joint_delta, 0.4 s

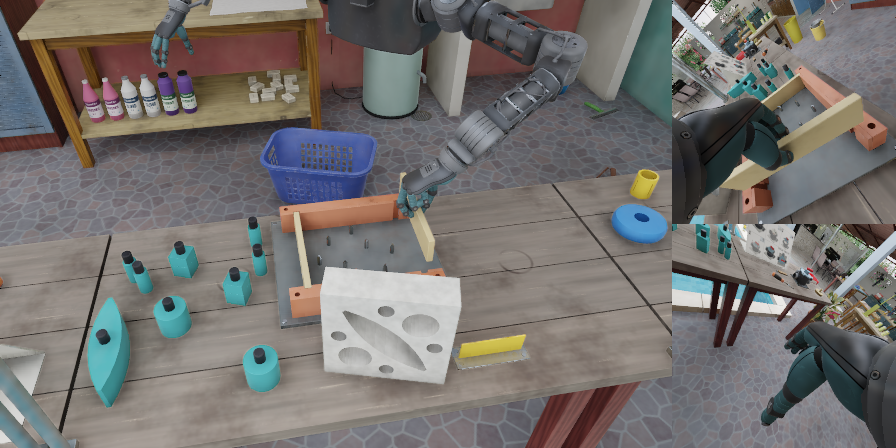R joints 10 138 -45 124 -35 10 157, 390 -514 1064, 0 0 -100, 100 0 0, 96, tips 15 -12 123, 21 106 124, 4 106 125, -13 107 122. L joints 51 80 -58 92 109 -55 -45, 528 442 988, 1 0 -100, -69 72 -1, 9, tips 15 -36 124, 24 -60 125, 6 -60 125, -10 -43 55. Torso joints 388. Base. Camera 1333 830 1721, -60 -46 -66, -60 80 -2

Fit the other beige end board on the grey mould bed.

R500499500500500500500500t500500500 L497473496477482510504491t500489497i499505498m500507497r500500500 B500500500
